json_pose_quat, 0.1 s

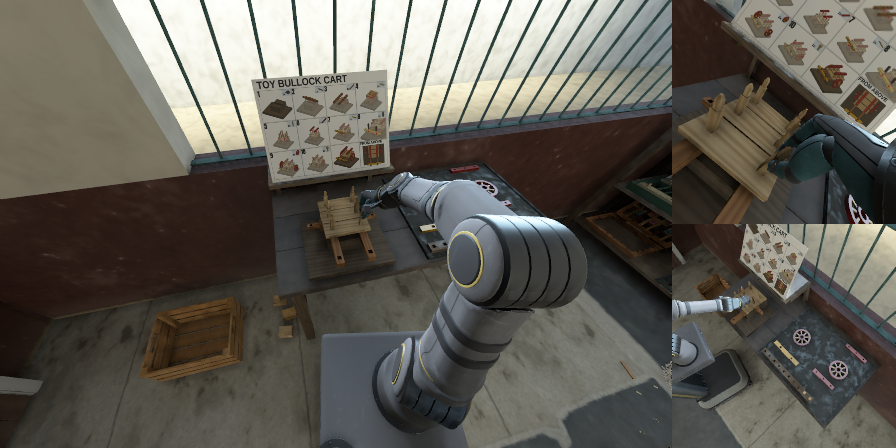R 502 57 927, -2 19 -98, 97 24 2, 1, tips 14 29 104, 14 48 105, 6 38 53. Base. Camera 17 156 1448, 65 -2 -76, -3 -100 0
{"arm": {"position": [0.502, 0.057, 0.927], "rotation": [0.068, -0.613, -0.784, -0.067], "gripper": 0.001, "thumb": [0.014, 0.029, 0.104], "index": [0.014, 0.048, 0.105], "middle": [0.006, 0.038, 0.053]}, "base": [0.000, 0.000, 0.000]}

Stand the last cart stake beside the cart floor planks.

{"arm": {"position": [0.502, 0.057, 0.923], "rotation": [0.067, -0.613, -0.784, -0.067], "gripper": 0.000, "thumb": [0.015, 0.042, 0.099], "index": [0.016, 0.033, 0.101]}}
